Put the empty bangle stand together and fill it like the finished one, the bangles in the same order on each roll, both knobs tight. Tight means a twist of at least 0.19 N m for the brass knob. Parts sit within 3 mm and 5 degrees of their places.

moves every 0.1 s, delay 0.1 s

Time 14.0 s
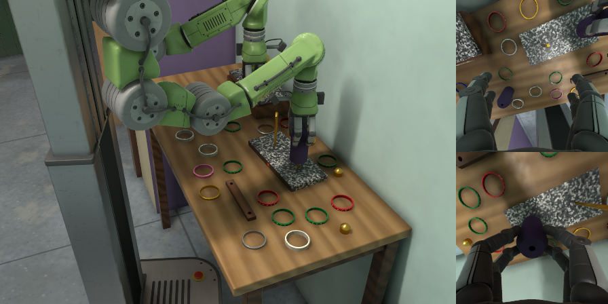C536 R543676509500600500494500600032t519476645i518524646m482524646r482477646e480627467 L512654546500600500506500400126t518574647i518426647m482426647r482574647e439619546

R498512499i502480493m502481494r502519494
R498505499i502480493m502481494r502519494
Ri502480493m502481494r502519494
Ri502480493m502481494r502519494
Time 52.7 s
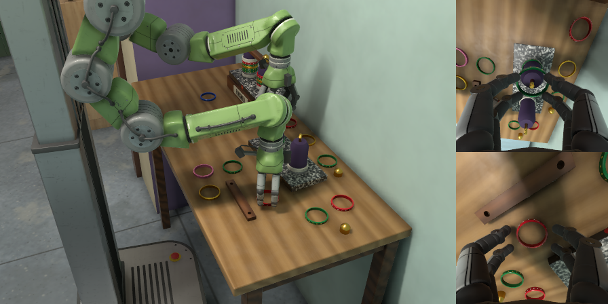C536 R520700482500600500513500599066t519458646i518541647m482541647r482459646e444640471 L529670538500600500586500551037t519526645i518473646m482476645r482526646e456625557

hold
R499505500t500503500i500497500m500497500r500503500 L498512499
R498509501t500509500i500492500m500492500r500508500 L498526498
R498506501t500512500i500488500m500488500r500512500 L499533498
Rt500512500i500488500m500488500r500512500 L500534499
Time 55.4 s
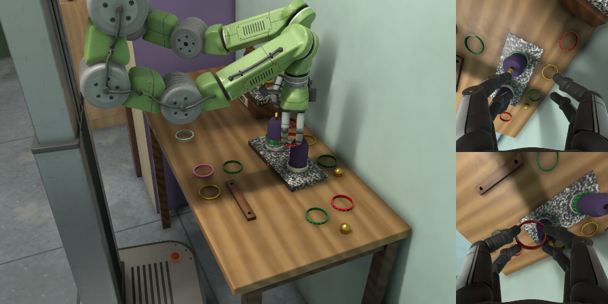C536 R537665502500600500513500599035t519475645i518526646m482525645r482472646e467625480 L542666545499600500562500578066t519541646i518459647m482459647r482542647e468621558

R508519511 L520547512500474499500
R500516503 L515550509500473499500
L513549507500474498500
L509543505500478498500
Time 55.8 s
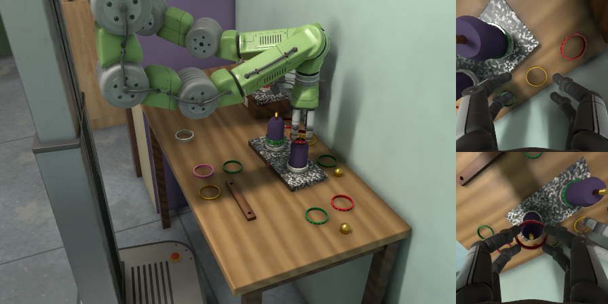C536 R543670509499600500513501599035t519475645i518526646m482525645r482472646e473626483 L552686551498600500527500596066t519541646i518459647m482459647r482542647e476622560

L505533503500484498500
L502518502500491498500
hold
L498500500
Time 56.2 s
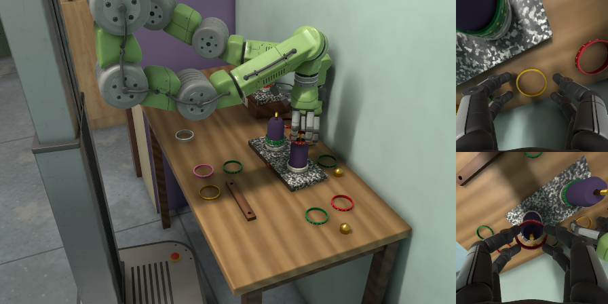C536 R543670509500600500513500599035t519475645i518526646m482525645r482472646e473626483 L556700552499600500502500600066t519541646i518459647m482459647r482542647e480622560

hold
hold
hold
R499514501 L500505499t500494500i500506500m500506500r500494500
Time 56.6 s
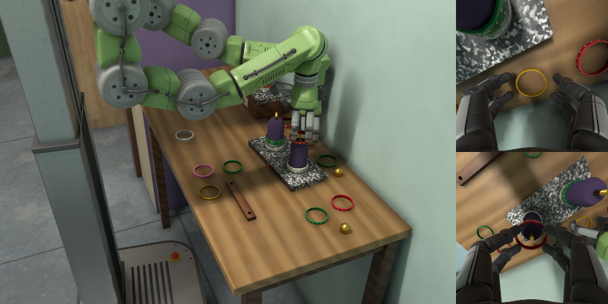C536 R543670509500600500513500599035t519475645i518526646m482525645r482472646e473626483 L555700552500600500502500600066t519541646i518459647m482459647r482542647e480622560

R500528501 L500509499t500489500i500511500m500511500r500489500
R500536500 L499506499t500488500i500512500m500512500r500488500
R499537500 Lt500488500i500512500m500512500r500488500
R498531500 Lt500498500i500501500m500501500r500498500
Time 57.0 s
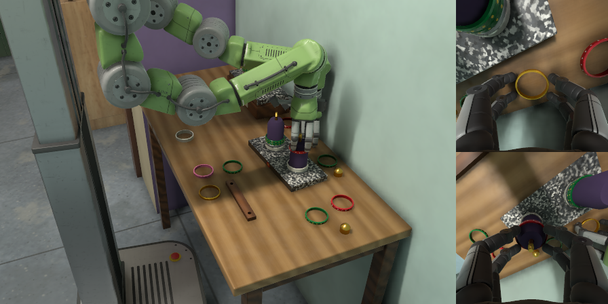C536 R543681509499600500513500599036t519474645i518526646m482525645r482472646e472631483 L556703552500600500502500600048t519532647i518467647m482467647r482533647e481622560

R499522500 Lt500495499i500509498m500509498r500491498
R499512500 Lt500489496i500519494m500518494r500483494
Lt500484495i500524493m500524493r500477493
Lm500522493r500479493
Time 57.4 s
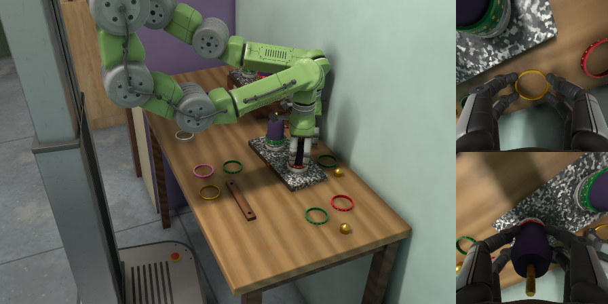C536 R543691509500600500513500599036t519475645i518526646m482525645r482472646e471634482 L556703552500600500502500600043t519529647i518470646m482470646r482529646e481622560

Lt499487496i500519495m500518495r500483495
Lt499491497r500483495
Lt499490497i500518494m500516495r500482494
Ri500482494m500483495 Li500519494m500517494r500481494
Rt500505499i500489497m500491497r500512497
Rt500493501i500504500m500505500r500498500 L497500501
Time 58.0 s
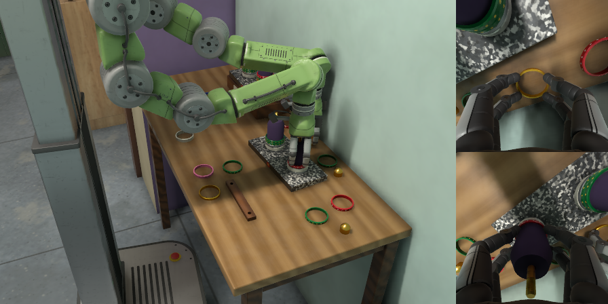C536 R543691509500600500513500599036t519475645i518526646m482525645r482472646e471635482 L556702552500600500502500600036t519525645i518473646m482475645r482527646e481622560

R499498500t500485501i500514501m500515501r500488501 L497487501
R499494500t499483502i500516501m500517502r500485501 L497471500e494504501
R499480500t499490501m500513501r500488501 L491457496e489508500
R499466500t500497500i500505500r500495500e503495501 L483452492e486506498
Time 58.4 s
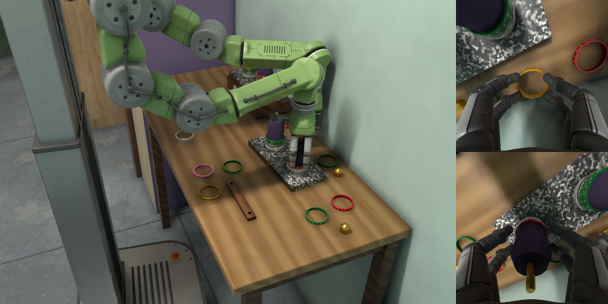C536 R543689509500600500513500599063t518460647i518539647m482539647r482461647e471634482 L555694552500600500502500600036t519525645i518473646m482475645r482527646e479623560

R499454500m500501500 L477452489
R499450497 L473455487
R501458483 L471457486
R504470467 L470459485
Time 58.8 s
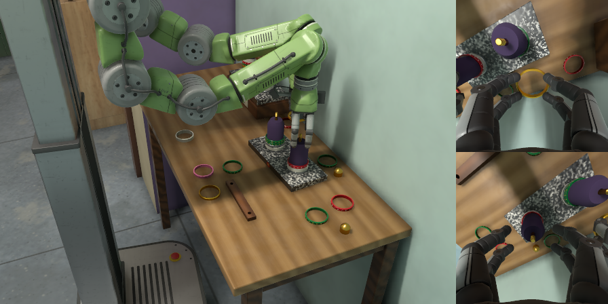C536 R543670508500600500513500599066t519459647i518541647m482541647r482459647e473629483 L545674547501600500502500600036t519525645i518473646m482475645r482527646e470626559

R506492458 L465473482
R506512455 L462489480
R505527458 L472507486e479502498
R504535463 L487519494
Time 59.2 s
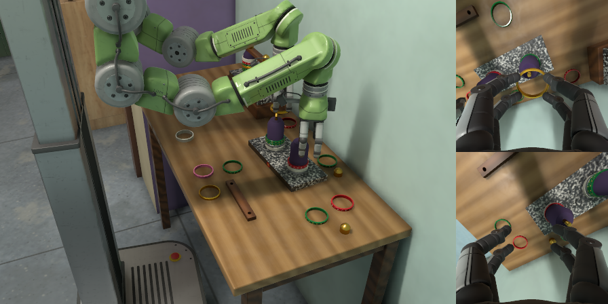C536 R546669489500600501513500599066t519459647i518541647m482541647r482459647e473627477 L531665539501600500502500600036t519525645i518473646m482475645r482527646e460627557

R504539466 L496516499
R505540466
R504539466
R503538467
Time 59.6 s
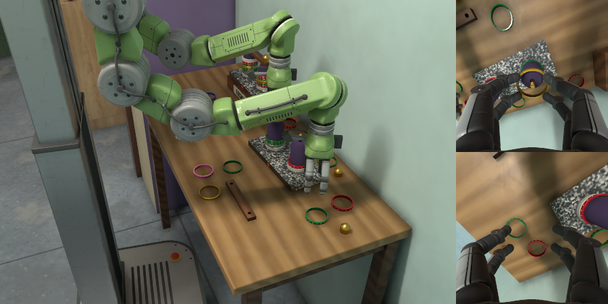C536 R549687474499600500513500599066t519459647i518541647m482541647r482459647e473633472 L529670538500600500502500600036t519525645i518473646m482475645r482527646e457628557

R501533475
R501526485
R500514494
hold
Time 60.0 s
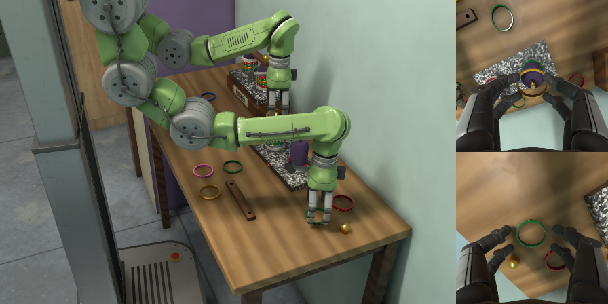C536 R550700464499600500513500599066t519459647i518541647m482541647r482459647e473637469 L529670538500600500502500600036t519525645i518473646m482475645r482527646e457628557

hold
R499499501
R499500501t500503500i500497500m500497500r500503500e501507500 L499501501e502505500
R499504501t500508500i500492500m500492500r500508500e502507500 L499511501
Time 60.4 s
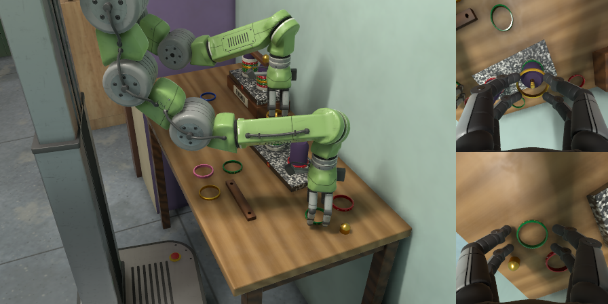C536 R550701464500600500513500599066t519459647i518541647m482541647r482459647e473637469 L529670538500600500502500600036t519525645i518473646m482475645r482527646e457628557

R499507501t500512500i500488500m500488500r500512500 L499521501
R499505502t500512500i500488500m500488500r500512500 L499527501
R499502501t500512500i500488500m500488500r500512500 L498531501
Rt500503499i500496499m500495499r500505499 L498526501
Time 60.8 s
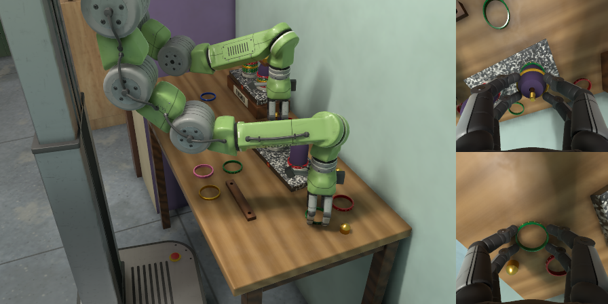C536 R550703464500600500513500599044t519470647i518531647m482531647r482469647e473639469 L529681538500600500502500600036t519525645i518473646m482475645r482527646e456633557

Rt500508497i500487496m500486496r500513496 L499518500
Rt500514495i500478493m500477492r500521493 L499510500
Rt500516495i500477493m500477492r500522493
Rt499510497i500485496m500485496r500515496
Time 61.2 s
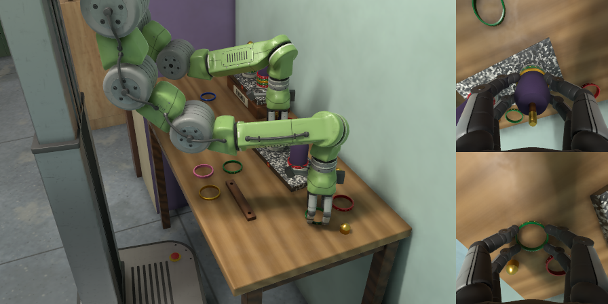C536 R551702464500600500513500599036t519475645i518527646m482525645r482473646e473639469 L529687538500600500502500600036t519525645i518473646m482475645r482527646e455636557

Ri500486496r500514496
Rt499508498i500485496m500486496r500516496
Rt499509497i500483495m500484495r500517495
R498500500t499510497i500482494m500483494r500518494 Lm500517495
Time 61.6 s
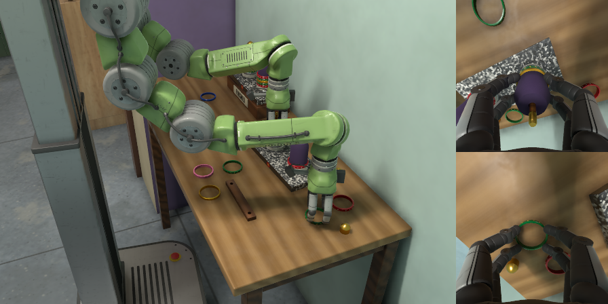C536 R551702464500600500513500599036t519475645i518527646m482525645r482473646e473639469 L529687538500600500502500600036t519525645i518473646m482475645r482527646e455637557

R498487501t499511497i500481494m500482494r500520494 Lt499496499i500511497m500510498r500488497
R498472503 L499499501t499507501i500497500m500495501r500503500
R497462513 L499497501t499515501i500487501m500485501r500513501
R495459525 L499494501t499516501i500485501m500483501r500515501
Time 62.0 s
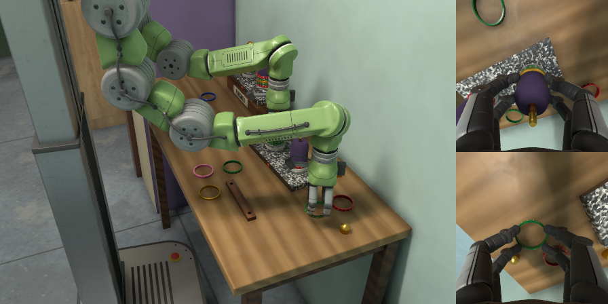C536 R550694465500600500513500599036t519474646i518527646m482525645r482473646e473638469 L529687538500600500502500600040t519529646i518473646m482474646r482528646e455637557

R494461534 L498482501r500512501
R494465539 L498470501t500503500i500495500m500495500r500505500
R494467541 L496460501r500501500
R493468542 L491458501
